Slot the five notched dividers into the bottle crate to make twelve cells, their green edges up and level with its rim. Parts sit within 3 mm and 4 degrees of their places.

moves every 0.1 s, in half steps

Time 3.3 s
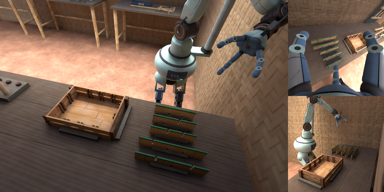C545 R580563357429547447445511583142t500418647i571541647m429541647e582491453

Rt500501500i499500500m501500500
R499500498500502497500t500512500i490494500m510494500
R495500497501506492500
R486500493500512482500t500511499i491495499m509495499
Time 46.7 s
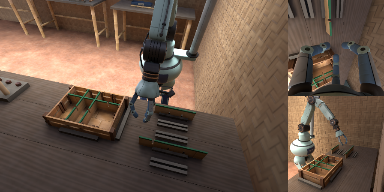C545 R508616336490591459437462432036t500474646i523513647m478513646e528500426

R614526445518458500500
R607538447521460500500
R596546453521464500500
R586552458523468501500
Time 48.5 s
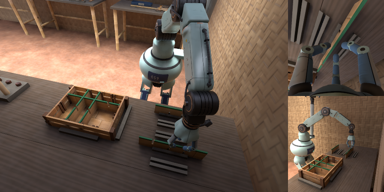C545 R545638319500600501477501403032t500476647i521512647m479512646e540531394

R500530500t500505500i496498500m504498500
R500534500t500505500i496498500m504498500
R500530500t500505500i496498500m504498500
R500522500t500505500i496497500m504498500
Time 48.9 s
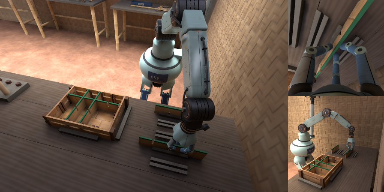C545 R545644319500600501477501403021t500482647i517510647m484510646e540534392

R500512500t500505500i496497500m504497500
Rt500505500i496497500m504497500
Rt500505500i495498500m504497500
Rt500504500i495498500m504498500
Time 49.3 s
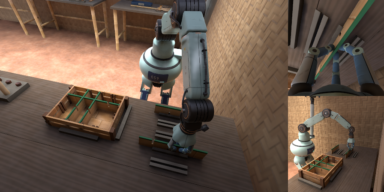C545 R545645319500600501477501403011t500487647i512507647m488507647e541535391

Rt500501499i498499499m501499499
Rt500510494i488492492m512492492
Rt500518489i479486484m521487484
Rt500520488i479486484m522486484
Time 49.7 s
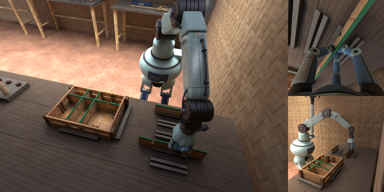C545 R545645319500600501477501403002t500489646i506505644m494505643e541535391

Rt500522486i482486485m518486485
Ri482485485
R498496499t500524484i480484482m522485481
R498484499t500525483i479483481m523484479
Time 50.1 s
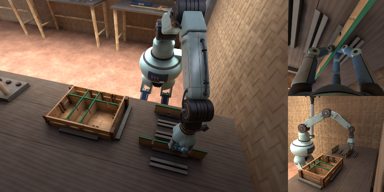C545 R544645319500600501477501403001t500489645i505505644m495505643e540535391

R500468500m524484479
R500444500i476484478
R500424500t500524484
R500416500500502500500
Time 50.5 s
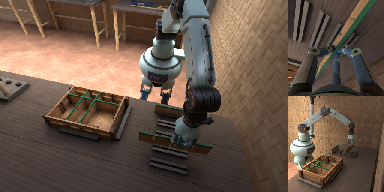C545 R544631319500600501477501403001t500490645i505506643m495506643e540529395

R496420502500504500500
R488436505500512500500
R475458510500520500500
R462480517500530500500
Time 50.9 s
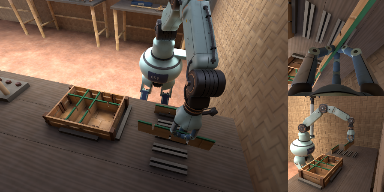C545 R540619321500600500466500406001t500490645i505506643m495506643e539522400

R449494522500540500500
R434498528502552501500
R423500531503560500500
R409500538500570500500
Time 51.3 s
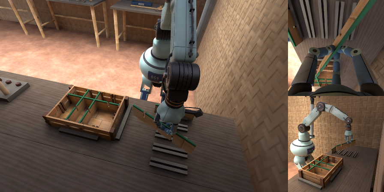C545 R525619327501600501431501428001t500490645i505506643m495506643e533518403

R400500543500580500500
R391498546500586500500
R391500546500586500500
R389500546500588500500
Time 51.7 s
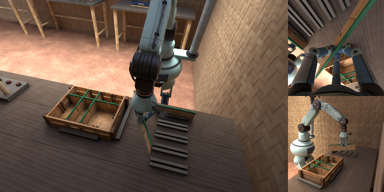C545 R502619337501600500401501485001t500490645i505506643m495506643e523514409

R389500546502588501500
R391498546502584501500
R393498545502586501500
R391500546500588500500
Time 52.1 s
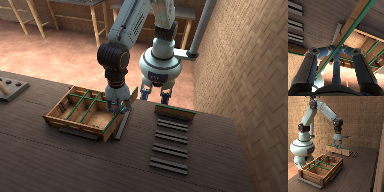C545 R478619347501600500413501549001t500490645i505506643m495506643e514513414

R390500548500586500500
R389500546502588501500
R393500545502586501500
R397500543500582503500
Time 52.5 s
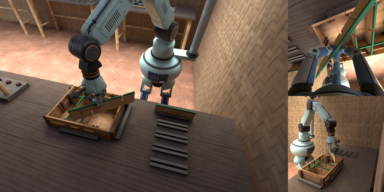C545 R454619357501600500461501592001t500490645i505506643m495506643e503515417

R404500541500576503500
R419502536500564500500
R430504529502556501500
R446508522502544501500
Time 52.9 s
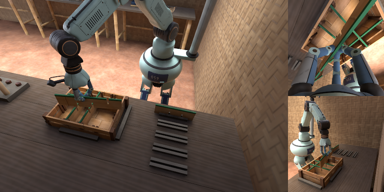C545 R436620365500600500508500600001t500490645i505506643m495506643e494519419

R459510517500534503500
R471510512500522503500
R483506507502514501500
R492502503
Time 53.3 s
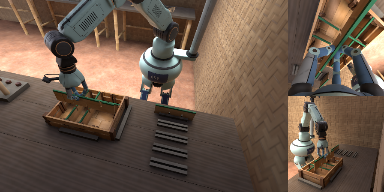C545 R431621367499600501523499597001t500490645i505506643m495506643e490522419

hold
R500500500
hold
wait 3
R500502500497500500500
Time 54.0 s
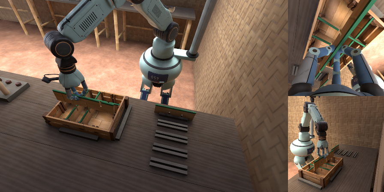C545 R431622367499600501523499597001t500490645i505506643m495506643e490522419

R500506500
R500512503
R502514501
R501512498498500499500
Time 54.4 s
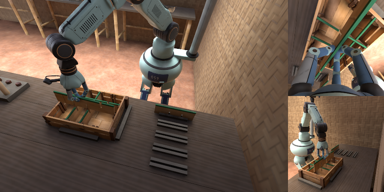C545 R431624367499600500523500597001t500490645i505506643m495506643e490522419

R501510498
R500512500498500496500
R497514500497500492500
R496510502
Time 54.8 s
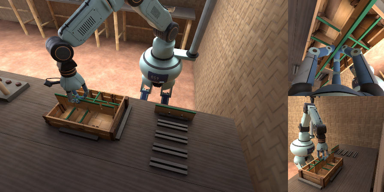C545 R431627367503600498523501597001t500490645i505506643m495506643e488524419

R496508502
R499514502
R500526500
R500534500
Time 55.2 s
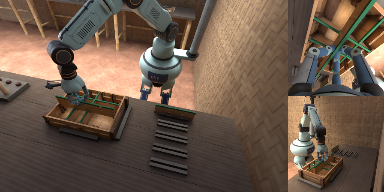C545 R430631367503600498523501597001t500490645i505506643m495506643e486526418

R500538500
R500540500
R500538500
R500532500
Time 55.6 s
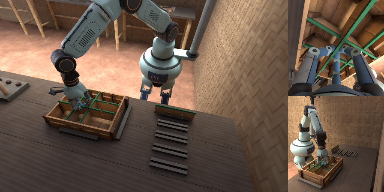C545 R430640367503600498523501597001t500490645i505506643m495506643e485530416

R500524500
R500516500
R500510500
hold
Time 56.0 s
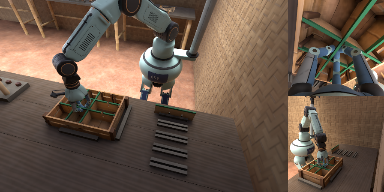C545 R430643367503600498523501597001t500490645i505506643m495506643e484532415

R500502500
R500500500
hold
Rt500519489i481487485m518487485
Rt500507497i493495496m507495496
Rt500499500i501500500m499500500
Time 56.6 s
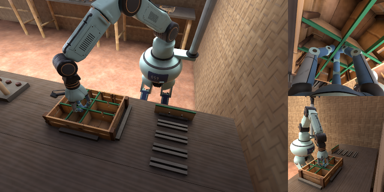C545 R430643367503600498523501597002t500489646i505506644m495506643e484532415

Rt500497500i503502500m497502500
hold
hold
hold
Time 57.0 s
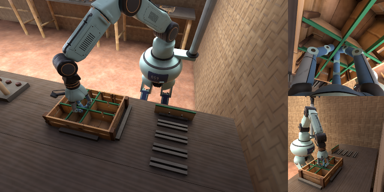C545 R430643367503600498523501597007t500486646i506507643m492508643e484532415

hold
Ri503500501
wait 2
R500490503i504500501
R500474503
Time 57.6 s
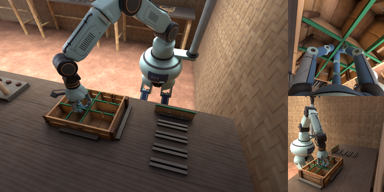C545 R430642367503600498523501597008t500486646i508507643m491508643e484532416

R503452503496498505500
R510434501494494510500t500494500i506503501m495502501
R524426502490486515500t500490500i510505501m489505502
R536424502489476519500t500490501i510505502m488505503
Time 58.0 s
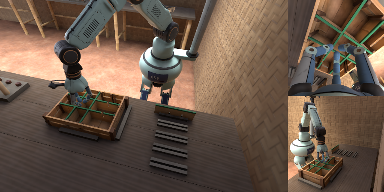C545 R433629368496600493517508598018t500481646i514509645m488509644e491520420

R550428503489464522500t500493501i508504502
R564438502490454523500m495502502
R578458504493446523500m497501501
R590478503498438524500
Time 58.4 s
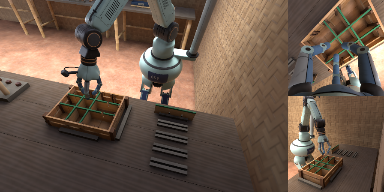C545 R446616368483597481482516597034t500474647i521513646m479513647e506504429

R602492504499430526500i501500500
R611498503502424525500
R615500504505420525500
R614502503506420524500
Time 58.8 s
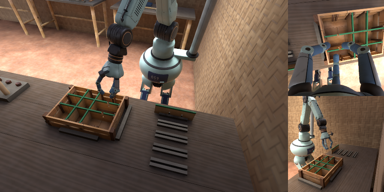C545 R469615369477593471430506572035t500474647i522513646m478513647e520496437

R615502504507420522500
R614500503509422521500
R616500503511420520500
R616500503513420519500
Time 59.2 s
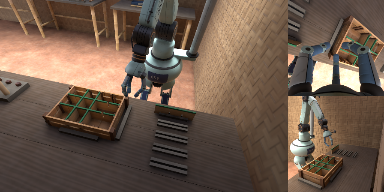C545 R494615370481591464402488518035t500474647i522513646m478513647e529491444

R616502500515420516500
R616506500517420514500
R616516500518418513500
R616526500519418511500
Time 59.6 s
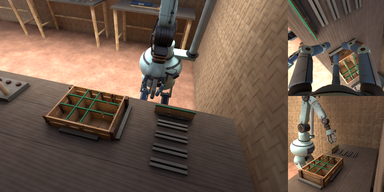C545 R520616370492594466413477457035t500474647i522513646m478513647e534490446

R609538499519424509500
R602548498520428507500
R586550498522438505500
R575550499522446505500
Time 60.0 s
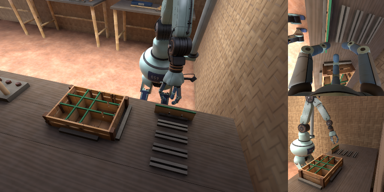C545 R542626371500598479450482416035t500474647i522513646m478513647e537494435

R561550497523456504500
R545544497521468503500
R531532498521478503500
R518520500519486503500
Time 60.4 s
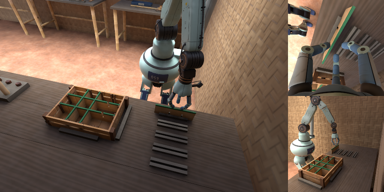C545 R552635371500600496474496403035t500474647i522513646m478513647e542501423

R508510499511494502500
hold
hold
hold
hold
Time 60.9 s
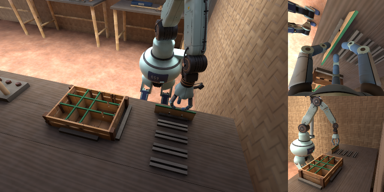C545 R553636371500600501477501403035t500474647i522513646m478513647e543503420

R500508500t500505500i496497500m505497500
R500520500
R500530500t500505500m505497500
R500534500t500505500i496498500m505497500
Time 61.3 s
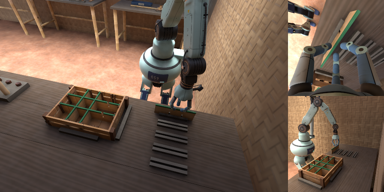C545 R553640371500600501477501403026t500479647i519511647m482511647e543505417

R500532500t500505500i496498500m505497500
R500524500t500505500i496498500m505497500
R500512500t500505500i496498500m505497500
Rt500505500i496498500m505497500
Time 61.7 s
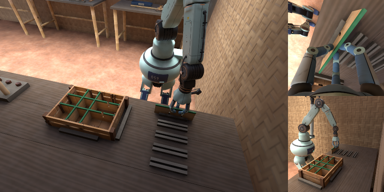C545 R553645371500600501477500403015t500485647i515508647m488508647e544508414

Rt500505500i496498500
Rt500502500i496497500m501499499
Rt500505498i495497497m507495496
Rt500513492i485491490m518489488
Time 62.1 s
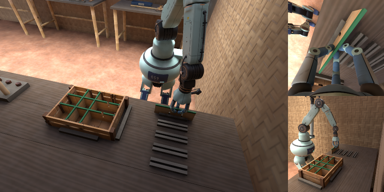C545 R553645371500600501477500403009t500487647i511507647m490507647e544508414

Rt500520488i478487484m524485483
Rt500518490i485489489m516487488
Ri487490490m514487489
Rt500516491i486490490m513488490
R500496500t500519489i483488487m516486487
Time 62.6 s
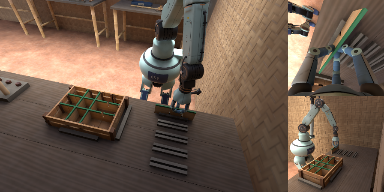C545 R553645371500600501477500403002t500489646i507505644m495505645e544508414

R500484500t500525483i476484479m523482479
R500468500t500526482i475483477m524481478
R500444500t500527482i475484478
R500424500m524480478
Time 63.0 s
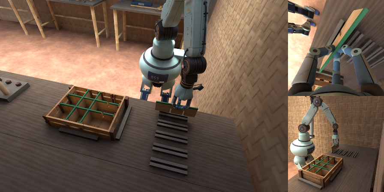C545 R553636371500600500477500403001t500489646i506505644m496505645e543504419

R497418500t500525483m527482475
R492418501500496500500
R477438499500488500500
R459458499501480498500
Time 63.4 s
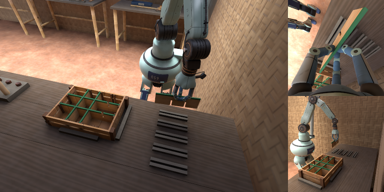C545 R550620371500600500483500401001t500489646i506505644m496505645e541496431

R436480498503470500500
R416494496502460501500
R396500495499452502500
R382500496499444502500
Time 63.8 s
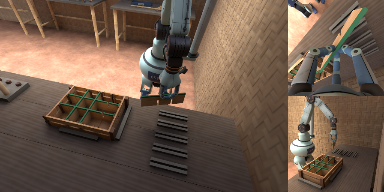C545 R530619370501600500515500401001t500489646i506505644m496505645e535496432

R374500497500438503500
R372500495500438503500
R369500495500438503500
R369502498500436503500
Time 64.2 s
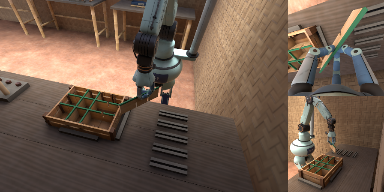C545 R502619369501600500558500419001t500489646i506505644m496505645e526498430

R371502497500438503500
R372502495500438503500
R379504496502440501500
R389506497502446501500
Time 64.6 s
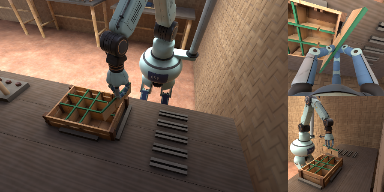C545 R475619369501600501588500453001t500489646i506505644m496505645e515503426

R406510496504454501500
R429512497506464500500
R452510498506476500500
R469508499503486500500
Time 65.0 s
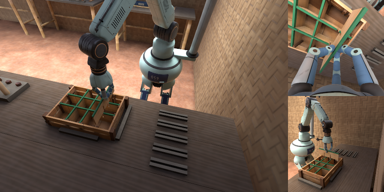C545 R461621368502600505597500475001t500489646i506505644m496505645e506510421

hold
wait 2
R500500500
hold
hold
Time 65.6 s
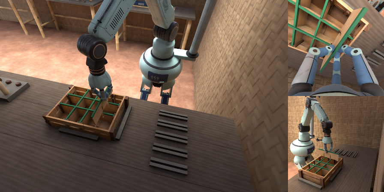C545 R460622368501600505597500476001t500489646i506505644m496505645e505511421

hold
R500502500500502503500
R500506500499502504500
R500510500
R500512500
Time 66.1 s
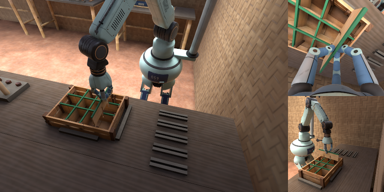C545 R460623368499600504597502476001t500489646i506505644m496505645e505511421

R500512497497502500500
R500512497
R500514503493500502500
R502514507489500504500
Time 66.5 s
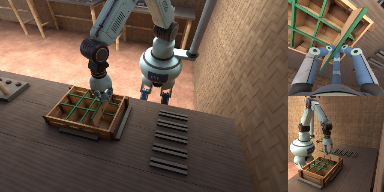C545 R460626368499600501597501475001t500489646i506505644m496505645e505511421

R500508506
R500506503497500500500
R502516501
R500526500
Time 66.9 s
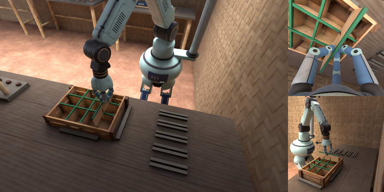C545 R460629369498600498597501475001t500489646i506505644m496505645e505510421

R500532500
R500538500
R500540500
R500538500
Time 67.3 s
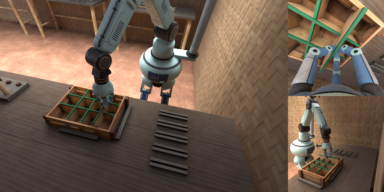C545 R460637369498600498597501475001t500489646i506505644m496505645e502514418

R500532500
R500524500
R500518500
R500510500
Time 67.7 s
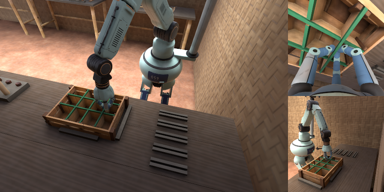C545 R460643369498600498597501475001t500489646i506505644m496505645e500517416

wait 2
R500500500
hold
Rt500520488i480487484m521485482
Rt500507497i493495496m508495495
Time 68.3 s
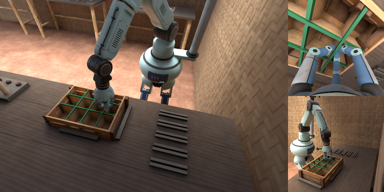C545 R460643369498600498597501475001t500489646i506505644m496505645e500518416

Rt500499500i501500500m499500500
Rt500497500i503502500m497502500
Rt500496500i503502500m497502500
hold
